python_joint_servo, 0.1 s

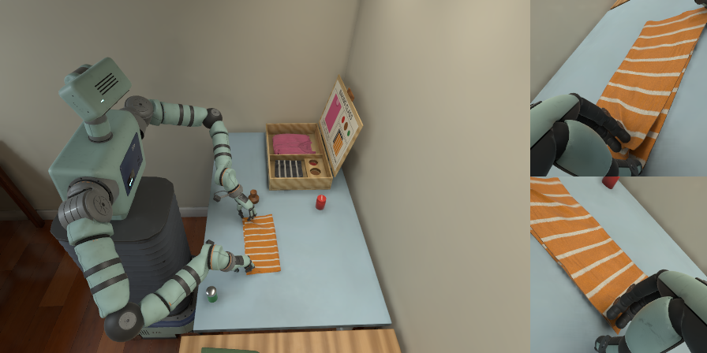R joints 31 58 -47 112 50 -61 66, 459 -208 22, -2 10 -99, 97 25 0, 19, tips 13 23 104, 18 55 105, 3 55 105. L joints 67 41 -86 103 45 -60 94, 468 31 21, -4 -10 -99, -92 39 0, 19, tips 12 -24 105, 17 -55 105, 3 -55 105. Torso joints 258. Base. Camera 512 -771 1042, 3 72 -70, 100 -2 2
right.servo_j([0.540, 1.007, -0.827, 1.962, 0.865, -1.073, 1.147])
right.gripper.move(0.019)
right.move_thumb(0.013, 0.023, 0.104)
right.move_index(0.018, 0.055, 0.105)
right.move_middle(0.003, 0.055, 0.105)
left.servo_j([1.175, 0.708, -1.506, 1.801, 0.780, -1.048, 1.643])
left.gripper.move(0.019)
left.move_thumb(0.012, -0.024, 0.105)
left.move_index(0.017, -0.055, 0.105)
left.move_middle(0.003, -0.055, 0.105)
torso.move(0.258)
base.move(0.000, 0.000, 0.000)

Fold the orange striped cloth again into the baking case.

right.servo_j([0.542, 1.023, -0.831, 1.974, 0.882, -1.057, 1.120])
right.gripper.move(0.021)
right.move_index(0.018, 0.057, 0.105)
right.move_middle(0.003, 0.056, 0.105)
left.servo_j([1.184, 0.721, -1.510, 1.817, 0.790, -1.032, 1.616])
left.gripper.move(0.021)
left.move_thumb(0.012, -0.022, 0.105)
left.move_index(0.017, -0.056, 0.105)
left.move_middle(0.003, -0.056, 0.105)
